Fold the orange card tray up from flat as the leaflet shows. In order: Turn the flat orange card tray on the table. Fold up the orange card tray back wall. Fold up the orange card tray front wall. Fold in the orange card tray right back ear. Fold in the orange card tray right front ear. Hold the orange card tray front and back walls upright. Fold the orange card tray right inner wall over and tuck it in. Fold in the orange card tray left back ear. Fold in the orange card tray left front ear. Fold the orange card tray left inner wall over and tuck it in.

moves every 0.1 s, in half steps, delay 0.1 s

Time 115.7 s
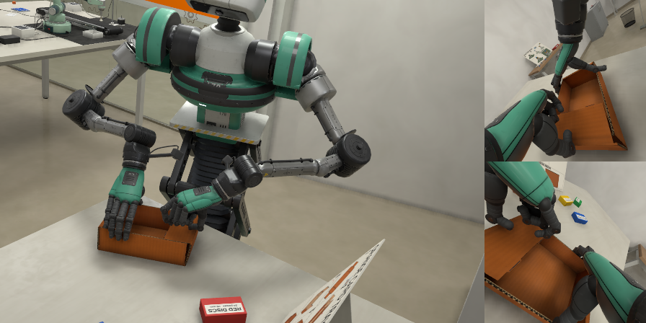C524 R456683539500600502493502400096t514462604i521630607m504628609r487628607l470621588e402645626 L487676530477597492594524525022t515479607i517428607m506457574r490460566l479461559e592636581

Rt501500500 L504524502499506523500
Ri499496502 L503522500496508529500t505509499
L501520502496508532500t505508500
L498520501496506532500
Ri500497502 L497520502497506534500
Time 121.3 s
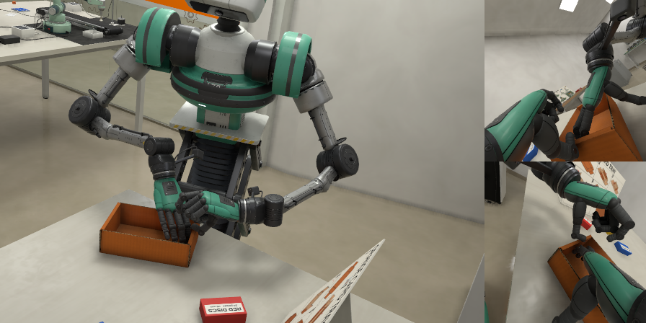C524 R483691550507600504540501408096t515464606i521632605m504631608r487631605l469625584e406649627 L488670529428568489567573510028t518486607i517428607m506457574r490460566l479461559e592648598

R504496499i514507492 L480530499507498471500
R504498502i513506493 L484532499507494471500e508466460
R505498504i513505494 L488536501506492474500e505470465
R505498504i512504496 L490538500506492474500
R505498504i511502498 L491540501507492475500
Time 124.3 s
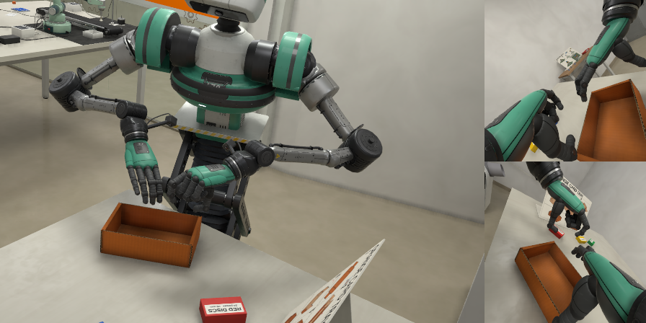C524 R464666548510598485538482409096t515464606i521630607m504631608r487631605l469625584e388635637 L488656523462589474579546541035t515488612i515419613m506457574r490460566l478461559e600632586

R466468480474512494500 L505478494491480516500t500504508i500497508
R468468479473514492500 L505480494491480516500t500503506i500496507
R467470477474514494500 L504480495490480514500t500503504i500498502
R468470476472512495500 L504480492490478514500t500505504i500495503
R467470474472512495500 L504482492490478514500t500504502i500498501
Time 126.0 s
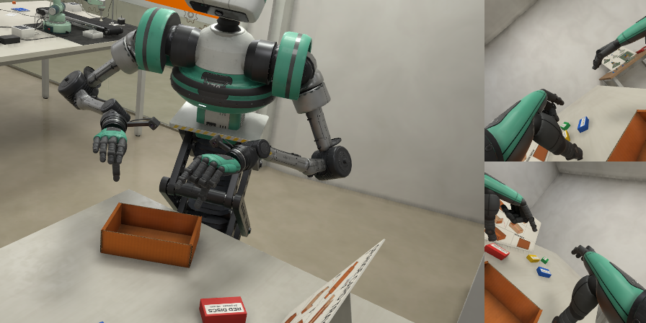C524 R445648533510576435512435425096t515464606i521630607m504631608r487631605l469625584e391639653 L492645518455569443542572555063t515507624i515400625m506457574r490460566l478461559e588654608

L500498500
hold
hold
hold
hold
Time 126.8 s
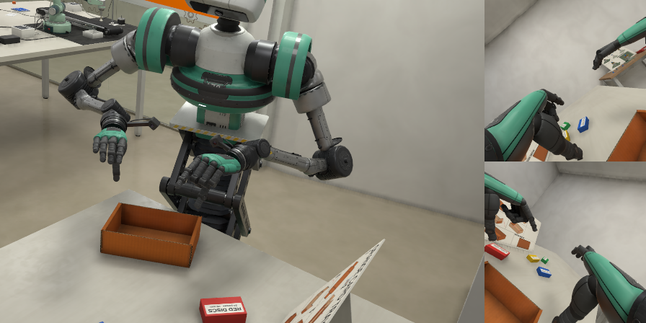C524 R445648533510576435512435425096t515464606i521630607m504631608r487631605l469625584e391639653 L491644518455569443542572555063t515507624i515400625m506457574r490460566l478461559e589653607

done
